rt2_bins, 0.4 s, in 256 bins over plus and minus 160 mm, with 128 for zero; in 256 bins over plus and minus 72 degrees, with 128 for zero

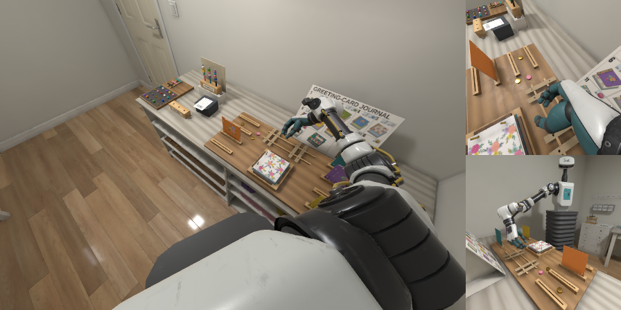R 432 -513 138, -10 61 -79, 88 -31 -35, 26, tips 15 27 125, 24 67 126, 7 67 125, -10 40 66, -22 39 60. Base. Head -25 55. Camera 56 -37 733, 52 -24 -82, -42 -91 0

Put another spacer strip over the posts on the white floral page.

0 144 127 117 111 118 152 188 128 128 128 128 128 128 128 128 128 128 128 128 128 128 128 128 128 128 128 128
